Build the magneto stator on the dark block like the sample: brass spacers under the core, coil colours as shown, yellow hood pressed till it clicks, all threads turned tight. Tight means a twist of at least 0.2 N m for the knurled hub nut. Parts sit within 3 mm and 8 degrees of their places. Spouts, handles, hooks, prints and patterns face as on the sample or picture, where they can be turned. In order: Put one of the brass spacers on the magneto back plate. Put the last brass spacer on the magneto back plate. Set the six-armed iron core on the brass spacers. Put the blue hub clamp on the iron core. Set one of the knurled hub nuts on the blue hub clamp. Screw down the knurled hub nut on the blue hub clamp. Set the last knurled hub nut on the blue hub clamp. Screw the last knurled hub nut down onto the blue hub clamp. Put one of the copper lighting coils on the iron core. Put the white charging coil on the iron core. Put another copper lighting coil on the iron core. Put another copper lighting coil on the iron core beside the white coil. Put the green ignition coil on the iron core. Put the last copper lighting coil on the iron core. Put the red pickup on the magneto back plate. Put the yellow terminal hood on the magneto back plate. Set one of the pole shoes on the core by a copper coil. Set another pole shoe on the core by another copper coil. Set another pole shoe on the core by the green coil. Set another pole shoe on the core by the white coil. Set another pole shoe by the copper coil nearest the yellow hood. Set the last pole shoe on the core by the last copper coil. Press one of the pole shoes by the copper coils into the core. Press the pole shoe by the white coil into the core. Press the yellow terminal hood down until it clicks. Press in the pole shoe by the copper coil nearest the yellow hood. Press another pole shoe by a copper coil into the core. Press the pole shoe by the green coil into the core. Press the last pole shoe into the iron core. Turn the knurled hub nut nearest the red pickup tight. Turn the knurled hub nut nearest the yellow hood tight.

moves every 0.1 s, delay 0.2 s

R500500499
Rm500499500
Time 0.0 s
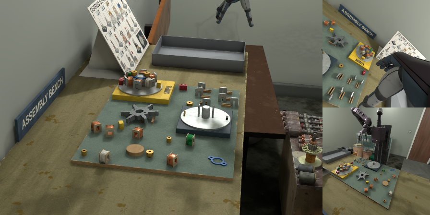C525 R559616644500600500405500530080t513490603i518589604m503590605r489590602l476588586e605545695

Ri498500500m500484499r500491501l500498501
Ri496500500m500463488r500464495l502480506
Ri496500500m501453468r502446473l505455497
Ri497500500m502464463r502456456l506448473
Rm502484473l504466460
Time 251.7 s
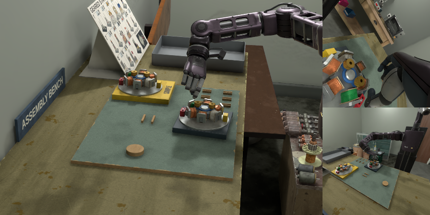C525 R528661600473594481512484402021t513515591i514563591m505536563r491534556l482533550e598610629

R506507501504483514500i500499501
R504505501502487511500t500501500i500498500
R503504500501490508500t501509497i502489496m500500499r500500499l501500499
R502504500500492506500t500501500i500499500m500500501r500500501l501500500
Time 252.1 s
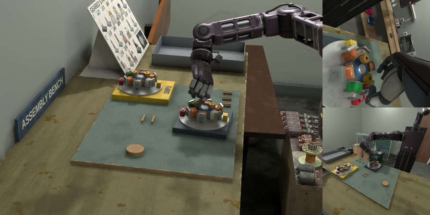C525 R530663601460589478538494408019t513517591i514561591m505536562r491534555l482533550e600610629

R501504500501493505500t501503501i501496501r500500501
R501506499501495504500t500501501i500498502l500500501
R501508499500497502500
R501506499t500503500i500495500
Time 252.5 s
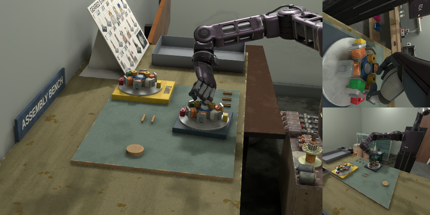C525 R530665601454585473550500414012t514521590i515556591m505536563r491533556l482533550e600611629

Rt500499500i500495500
Rt501508497i501492496m500500498r500500498l500500499
Rt502516493i503486491m500500497l500500498
R500500500500501500500t504524487i505480485r500500497l501500498
R500500499500507500500t503524486i505479484m500500497l501500498
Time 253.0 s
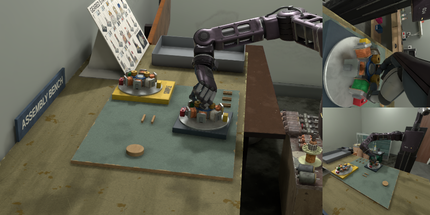C525 R531667601454584472552500415008t514523590i515551592m505536562r491534556l482533550e600612629

R501500499500514500500t503523487i505479485m500500497r500500498l501500498
R501500498500518500500t504524486i505478484r500500498
R500500498500519500500t505522487i505480486m500500497r500500498l500500498
R500500498500520500500t506524484i505478484r500500498l500500498
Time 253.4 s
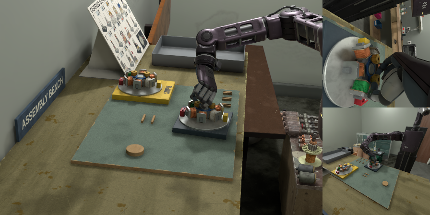C525 R531667601450584478541500409006t512525591i515551592m506536558r492533552l482533547e604611630

R499500498500520500500t506525483m500500497r500500498
R499500499500519500500r500500498l500501498
R500501499501519500500m500501498r500501498
R499501499501520500500t507525482l500501498
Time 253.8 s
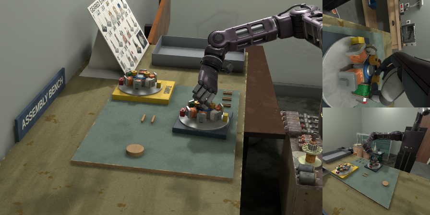C525 R531667601446584492515500401006t511524592i516551591m506536555r492533550l482533545e612610631

R499501499500520500500
R499501499500519500500
R499501499500519500500m500501499r500501499l500501499
R499501499500520500500
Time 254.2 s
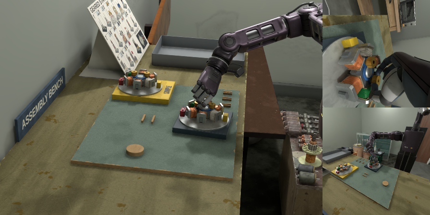C525 R531667602446584507488500401007t511525592i516551591m506537553r492534548l482534543e617609631

R499501500500520500500
R499501500501520500500t508526481i504478486r500501499
R499501499501519500500
R499501499500520500500
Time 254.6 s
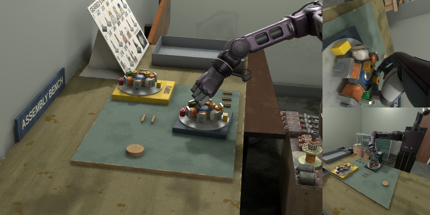C525 R531667602449584519465500406007t510525592i516551591m505538553r492535548l482535543e619608631

R499501500500519500500
R498501500500513500500
Rt509526479i504479486
hold
